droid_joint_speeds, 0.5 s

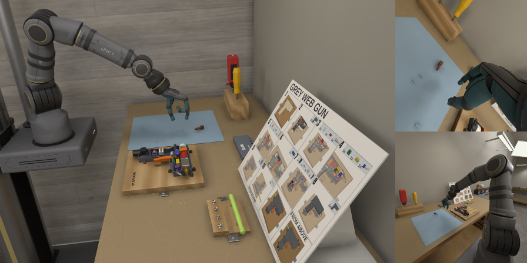R joints 57 19 49 111 -16 21 -5, 523 -80 85, 0 -4 -100, 100 4 -1, 22, tips 13 16 105, 13 64 107, 5 36 62. Torso joints 526. Base. Camera 501 -1183 535, 7 90 -42, 99 -10 -6

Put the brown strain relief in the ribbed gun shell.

[-0.40, 0.59, -0.08, -0.49, -0.20, 0.09, -0.23, 0.61, 0.000, 0.000, 0.000, 0.000, 0.000, 0.000, 0.000, 0.000, 0.000, 0.000, 0.000, 0.000, 0.000]
